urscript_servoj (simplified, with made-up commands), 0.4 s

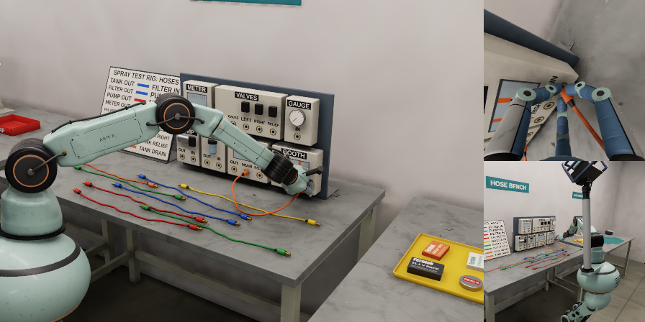R joints 39 61 60 -89 -36 -110, 686 -417 65, 84 1 -55, -55 -1 -84, 14, tips 0 -13 146, 9 4 143, -21 7 148. Torso joints 256. Base. Camera -787 -1092 748, 79 50 -35, 53 -85 1
servoj([0.6877, 1.0710, 1.0419, -1.5592, -0.6304, -1.9193])
rq_move(230)
set_thumb([0.000, -0.013, 0.146])
set_index([0.009, 0.004, 0.143])
set_middle([-0.021, 0.007, 0.148])
set_torso([0.256])
set_base([0.000, 0.000, 0.0000])

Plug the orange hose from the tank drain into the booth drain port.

servoj([0.6875, 1.0173, 1.1491, -1.5209, -0.5972, -1.9690])
set_thumb([0.000, -0.015, 0.147])
set_index([0.009, 0.005, 0.143])
set_middle([-0.018, 0.006, 0.148])
set_base([0.000, 0.000, 0.0001])
